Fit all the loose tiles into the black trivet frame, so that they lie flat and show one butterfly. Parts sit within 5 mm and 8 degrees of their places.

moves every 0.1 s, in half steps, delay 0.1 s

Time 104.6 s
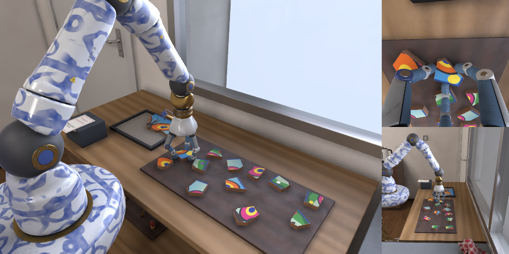C531 R494638439500600500596500527042t500471646i526515646m475514646e460512402

R497460506500496500500
R492456515500490500500
R480464537500472500500
R468480560500454500500
R456492586500436500500
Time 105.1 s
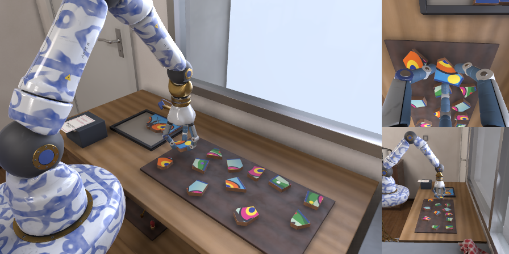C531 R491628445500600500591500541043t500471646i526515646m475515647e456509401

R446498603500422500500
R440500610500416500500
R438500614500416500500
R438500614502416500500
R440500614502414500500
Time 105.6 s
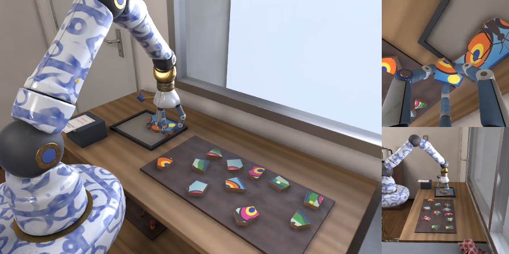C531 R478628470500600499547501588043t500471646i526515646m475515647e455516411

R440500612502414500500
R440502612502416500500
R443506608502418500500
R446512603502424500500
R457518580504440499500
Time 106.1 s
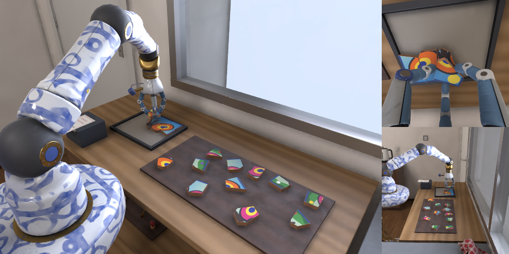C531 R461628500500600499470501595042t500471646i526515646m475515647e452535427

R471520558504456499500
R485516532502476500500
R494514513502490500500
R499508504
hold
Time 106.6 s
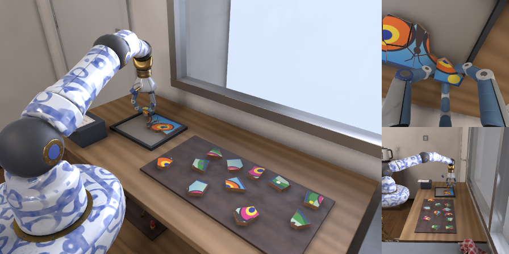C531 R454633514500600500438500579042t500471646i526515646m475515647e447552435

hold
hold
hold
R500500500
R500504502
R502506502
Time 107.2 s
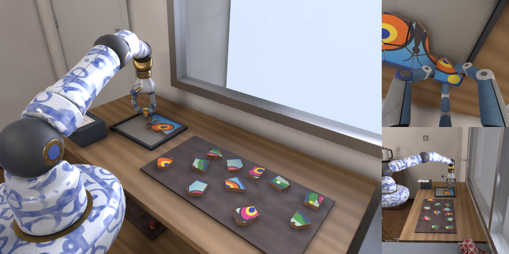C531 R454634514500600500438500579042t500471646i526515646m475515647e447552435

R502508500
R500508498
R500506498500498500500
hold
hold
